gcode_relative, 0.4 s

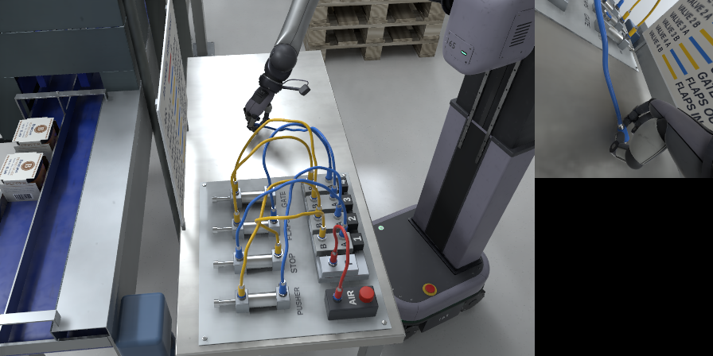R 537 -219 8, 2 -5 -100, 94 34 0, 1, tips 14 28 90, 15 48 91, 5 37 54, -8 34 49. Base. Camera 941 719 893, -29 -62 -73, -91 42 -1

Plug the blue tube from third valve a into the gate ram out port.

G91 G1 X8.1 Y34.8 Z29.4 A11.1 B-0.2 C-2.3 S0.0
